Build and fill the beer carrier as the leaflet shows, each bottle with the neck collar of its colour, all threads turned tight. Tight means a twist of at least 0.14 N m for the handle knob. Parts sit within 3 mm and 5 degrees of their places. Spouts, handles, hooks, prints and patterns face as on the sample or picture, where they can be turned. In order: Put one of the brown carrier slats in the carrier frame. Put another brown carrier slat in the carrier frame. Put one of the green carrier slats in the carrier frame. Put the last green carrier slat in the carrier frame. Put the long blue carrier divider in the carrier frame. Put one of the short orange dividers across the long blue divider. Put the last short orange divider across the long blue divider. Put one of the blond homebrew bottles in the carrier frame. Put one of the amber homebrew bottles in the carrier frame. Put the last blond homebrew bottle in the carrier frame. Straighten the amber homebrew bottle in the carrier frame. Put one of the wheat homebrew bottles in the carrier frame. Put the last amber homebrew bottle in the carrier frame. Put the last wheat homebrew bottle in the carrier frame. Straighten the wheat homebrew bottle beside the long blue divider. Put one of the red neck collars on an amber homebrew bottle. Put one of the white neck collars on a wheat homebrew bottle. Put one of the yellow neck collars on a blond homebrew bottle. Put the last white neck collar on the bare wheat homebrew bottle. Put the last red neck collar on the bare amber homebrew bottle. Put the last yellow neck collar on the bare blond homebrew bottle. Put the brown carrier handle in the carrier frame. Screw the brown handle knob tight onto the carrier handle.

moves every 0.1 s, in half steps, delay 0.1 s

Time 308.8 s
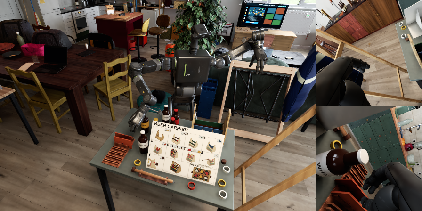C536 R459712473455588515468500405012t515533624i524561625m506561625r490540566l478539560e458647560 L666635546500600500494500600096t515512623i524395624m506394625r490460566l479461560e698616635

R441548463503502508500e531524468
R465542475501502506500e526524475
R486526486499500504500
R497512495
hold
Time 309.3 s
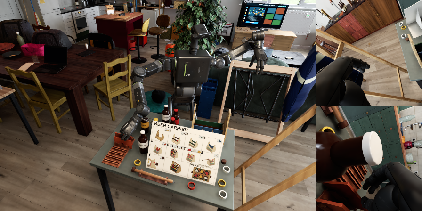C536 R447722466450585518467501406012t515533624i524561625m506561625r490540566l478539560e464653554 L666635546500600500494500600096t515512623i524395624m506394625r490460566l479461560e698616635

R502498502
hold
R502506502
R502518502
R503528505
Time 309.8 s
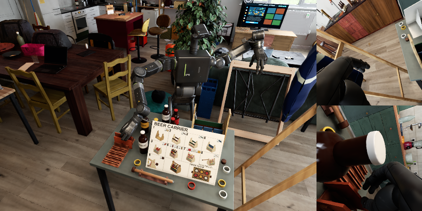C536 R447723467450585518467500406012t515533624i524561625m506561625r490540566l478539560e464654554 L666635546500600500494500600096t515512623i524395624m506394625r490460566l479461560e698616635

R502530502
R502530502500498500500
R502526502
R502518502
hold
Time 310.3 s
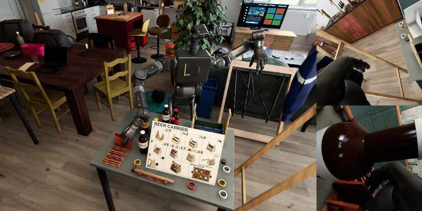C536 R448731467450585517468500405012t515533624i524561625m506561625r490540566l478539560e465658553 L666635546500600500494500600096t515512623i524395624m506394625r490460566l479461560e698616635

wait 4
R502498500
hold
hold
hold
Rt500504500i500495500m500495500
hold
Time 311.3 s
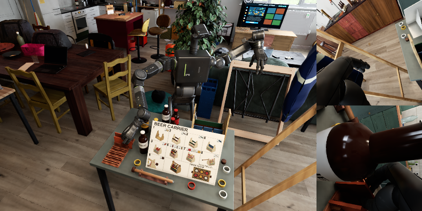C536 R448731467450585517468500405012t515533624i524561625m506561625r490540566l478539560e465658553 L666635546500600500494500600096t515512623i524395624m506394625r490460566l479461560e698616635

Rt500504500i500495500m500495500
Rt500504500i500494500m500495500
Rt500499500i500494500m500495500
Rt500502499i500498499m500499499
Rt501507497i499498498m500499498r500500499l501501499
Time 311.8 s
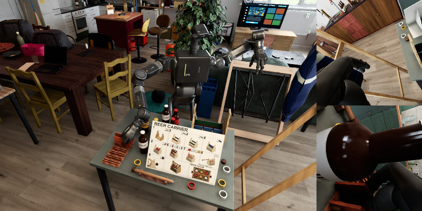C536 R448731467450585517468500405004t515535625i524554626m506554626r490540566l478539560e465658553 L666635546500600500494500600096t515512623i524395624m506394625r490460566l479461560e698616635

Rt501513496i499497498m500498498r500500497l501501497
Rt501513496i498496498m500496498
Rt501511497i498495498r500500497
Ri498494497m500494497r500500497l501500498
Ri499494498l501500498
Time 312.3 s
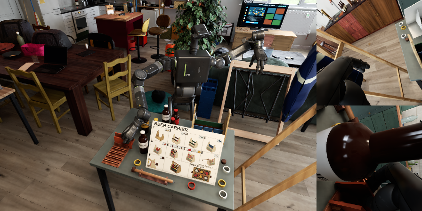C536 R448731467450585517468500405002t515538624i523555625m506555625r490540563l479540557e465658553 L666635546500600500494500600096t515512623i524395624m506394625r490460566l479461560e698616635

R500490502r500500497l500500498
R500478502m499495498r500500497l500500498
R500458500
R500442500r500501497l500501498
R500438502
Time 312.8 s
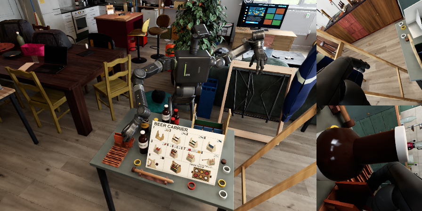C536 R448726467450585517468500405002t515538624i524555626m506555625r490540559l479540553e464656554 L666635546500600500494500600096t515512623i524395624m506394625r490460566l479461560e698616635

R500448502e495474503
R500464500r500501499l500501499e500476502
R500482500e500492500
R500496502
R498498502500502500500r499501499
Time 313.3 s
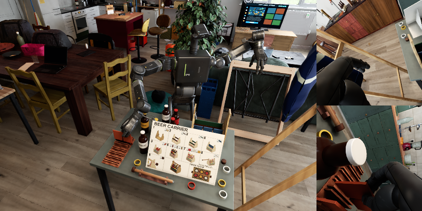C536 R448716467450585517468500405002t515538624i524555626m506555625r490541557l478542552e463651555 L666635546500600500494500600096t515512623i524395624m506394625r490460566l479461560e698616635

hold
hold
R513482506
R526464514500498500500
R547446523500494500500
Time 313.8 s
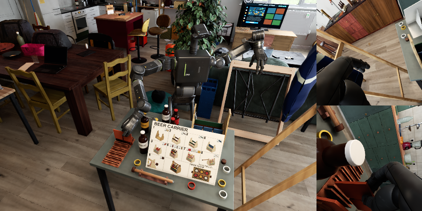C536 R450714468450585517467500405002t515538624i524555626m506555625r490542556l478542551e463651556 L666635546500600500494500600096t515512623i524395624m506394625r490460566l479461560e698616635

R564438532500490500500e485464520
R583438538500484500500e485462522
R593448544500476500500e485468522
R599456541500470500500e487474520
R600462537500464500500e492478515
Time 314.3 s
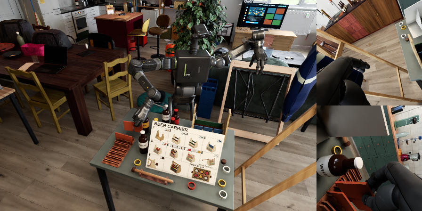C536 R469700476448585509482499402002t515538624i524555626m506555625r490542556l478542551e458642561 L666635546500600500494500600096t515512623i524395624m506394625r490460566l479461560e698616635

R601460529500462500500e499478508
R598460524500462500500e503476505
R600458521500462500500
R603454515500462500500
R600452509500464500500
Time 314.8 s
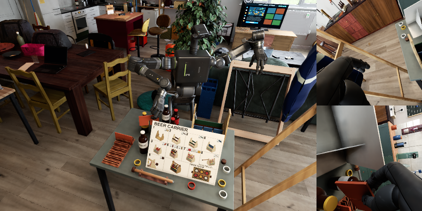C536 R496690482447584490516498401002t515538624i524555626m506555625r490542556l478542551e458636563 L666635546500600500494500600096t515512623i524395624m506394625r490460566l479461560e698616635

R600452505500464500500
R601454503500464500500e533472481
R601456499500466500500e540470478
R600456496500468500500e544472476
R602460495500466498500e546478474
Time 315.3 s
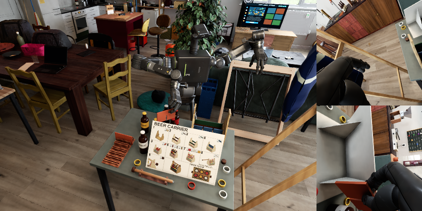C536 R523678482453584474546499411002t515538624i524555626m506555625r490542556l478542551e466630558 L666635546500600500494500600096t515512623i524395624m506394625r490460566l479461560e698616635

R604464495500464500500e544482476
R602468497498464500500e546486476
R601478503498462500500e544490478
R602484507498460498500e544494478
R595498514500460498500
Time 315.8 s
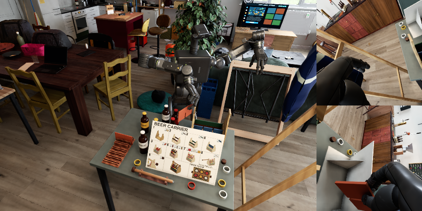C536 R551670481464584459573498432002t515538624i524555626m506555625r490542556l478542551e478625552 L666635546500600500494500600096t515512623i524395624m506394625r490460566l479461560e698616635

R584512522500462500500
R576526531498462500500
R569534538498462500500
R561550549500464500500e512522486
R556564559500468498500e512526486
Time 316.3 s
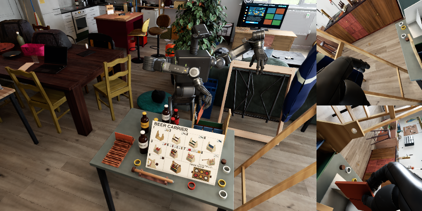C536 R573676488480584449592498460002t515538624i524555626m506555625r490542556l478542551e486628547 L666635546500600500494500600096t515512623i524395624m506394625r490460566l479461560e698616635

R545576565500476498500e510530485
R535584566500486500500
R524584556500494500500
R518586545
R508570527500498498500
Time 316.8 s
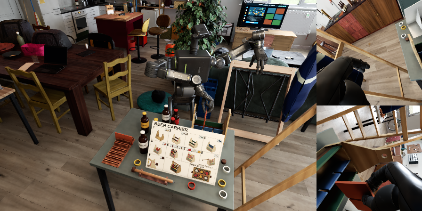C536 R584697503488584446597498475002t515538624i524555626m506555625r490542556l478542551e490637542 L666635546500600500494500600096t515512623i524395624m506394625r490460566l479461560e698616635

R502548514
R497524506
R498508502
hold
hold
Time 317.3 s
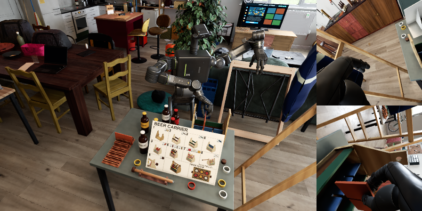C536 R585706506489584446597497476002t515538624i524555626m506555625r490542556l478542551e491645540 L666635546500600500494500600096t515512623i524395624m506394625r490460566l479461560e698616635

hold
hold
hold
R496498499
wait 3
R498506502
R497516504
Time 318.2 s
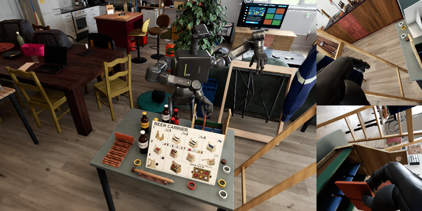C536 R585706506489584446597497476002t515538624i524555626m506555625r490542556l478542551e490645540 L666635546500600500494500600096t515512623i524395624m506394625r490460566l479461560e698616635

R497520506
R497516504498498500500
R498510502
R498508502
hold
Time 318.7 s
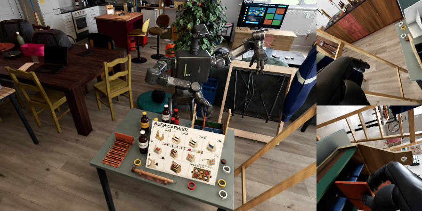C536 R585710506489583446597497476002t515538624i524555626m506555625r490542556l478542551e490649540 L666635546500600500494500600096t515512623i524395624m506394625r490460566l479461560e698616635

R498502502e506498499
R500500500e506494499
R500502498
R498502498
R496504501
